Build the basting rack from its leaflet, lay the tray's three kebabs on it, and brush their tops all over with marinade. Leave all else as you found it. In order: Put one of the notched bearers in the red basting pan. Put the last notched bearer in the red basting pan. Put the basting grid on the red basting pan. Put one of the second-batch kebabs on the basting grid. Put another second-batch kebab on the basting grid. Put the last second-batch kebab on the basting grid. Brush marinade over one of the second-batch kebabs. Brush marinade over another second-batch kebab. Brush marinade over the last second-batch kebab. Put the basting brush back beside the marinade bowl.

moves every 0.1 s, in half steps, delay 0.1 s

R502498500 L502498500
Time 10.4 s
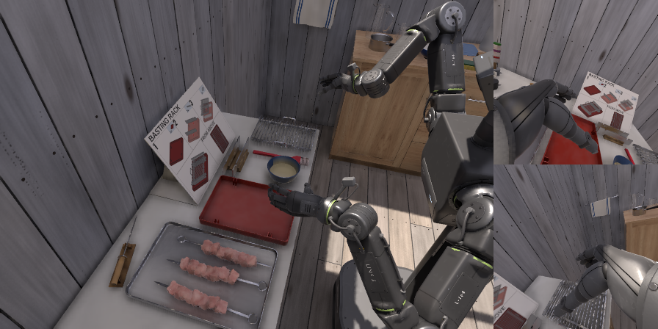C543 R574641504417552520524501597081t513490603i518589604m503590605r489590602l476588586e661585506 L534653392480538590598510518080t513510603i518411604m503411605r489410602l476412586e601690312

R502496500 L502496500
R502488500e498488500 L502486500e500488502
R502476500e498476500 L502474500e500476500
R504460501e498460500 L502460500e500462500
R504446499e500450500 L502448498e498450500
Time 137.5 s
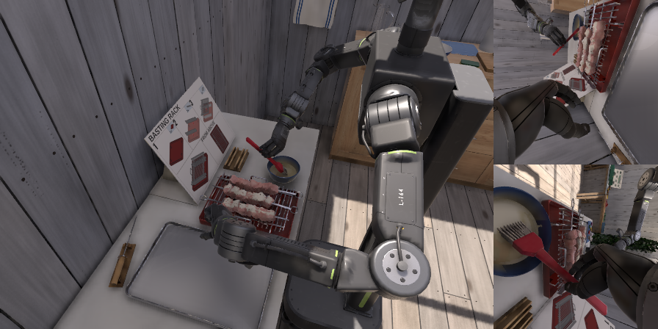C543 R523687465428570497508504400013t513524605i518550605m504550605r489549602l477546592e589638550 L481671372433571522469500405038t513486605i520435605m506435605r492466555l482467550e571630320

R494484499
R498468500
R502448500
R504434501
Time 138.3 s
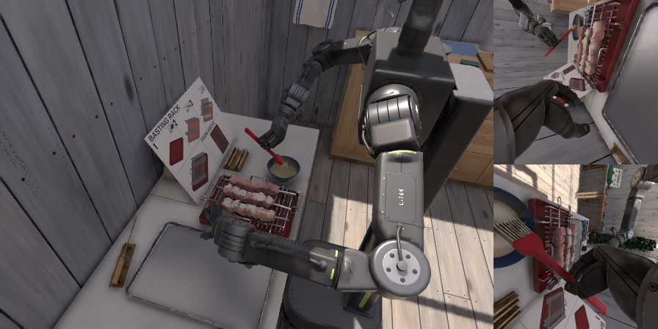C543 R522673463428570498507504400013t513524605i518550605m504550605r489549602l477546592e585633551 L481671372433571522469500405038t513486605i520435605m506435605r492466555l482467550e571630320

R474458413500516500500
R468468398500518500500
R465476390500520500500e413542392
R464478388498522502500
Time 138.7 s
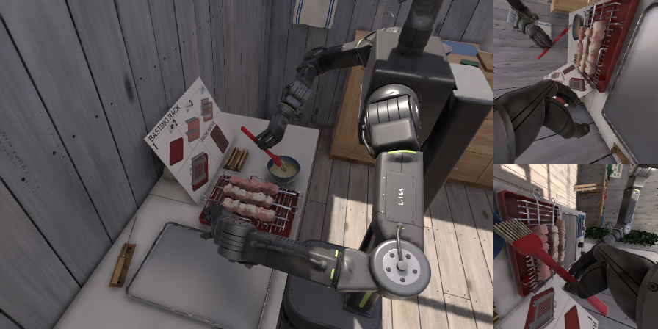C543 R518666450429570504498504400013t513524605i518550605m504550605r489549602l477546592e572639538 L481671372433572521469500405038t513486605i520435605m506435605r492466555l482467550e571630320

R464478386498522502500
R464478386500522502500
R466480386500522502500
R466482386500520502500
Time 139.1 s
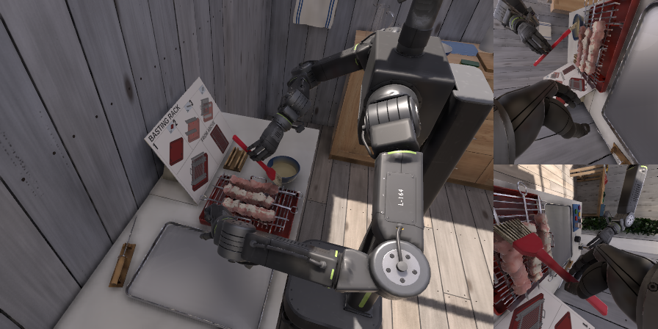C543 R511663432430570513486504401013t513524605i518550605m504550605r489549602l477546592e560644517 L481671372433572521469500405038t513486605i520435605m506435605r492466555l482467550e571630320

R469486392500520502500
R471492405500516502500m499495498r501498499e461486389
R480500428500512500500e469478421
R488506456498508502500e477476452
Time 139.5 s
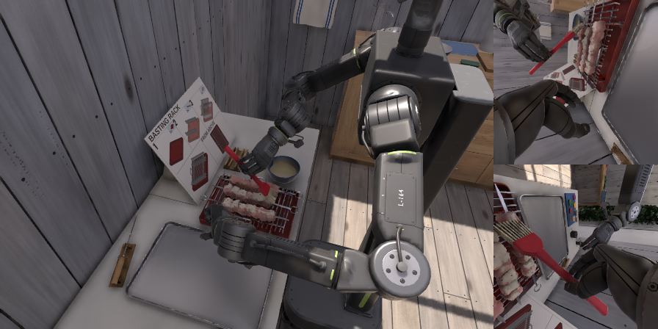C543 R505662415431570520476504403013t513524605i518550605m504550605r489549602l477546592e554643499 L481671372433572521469500405038t513486605i520435605m506435605r492466555l482467550e571630320

R495506477
hold
R500500498500500500500
hold
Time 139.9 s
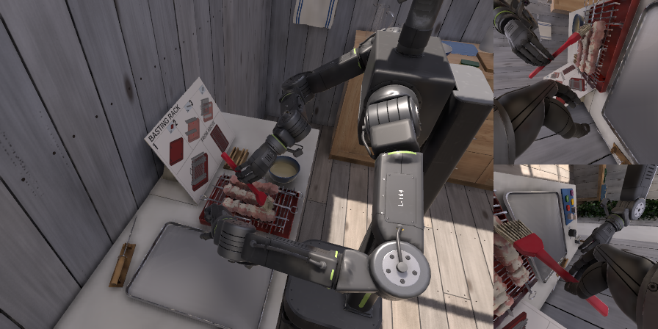C543 R504663411432570522473503404013t513524605i518550605m503550605r490549602l477546592e552641497 L481671372433571521469500405038t513486605i520435605m506435605r492466555l482467550e571630320

hold
Rm501495498r500499500
hold
hold
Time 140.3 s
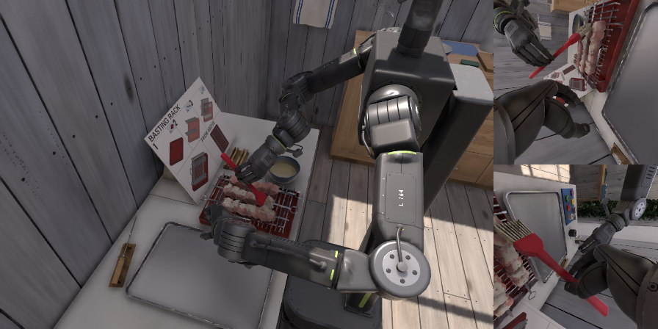C543 R504663411432570522473504404013t513524605i518550605m503550605r490549602l477546592e552641496 L481671372433571522469500405038t513486605i520435605m506435605r492466555l482467550e571630320

R504498503
hold
hold
hold
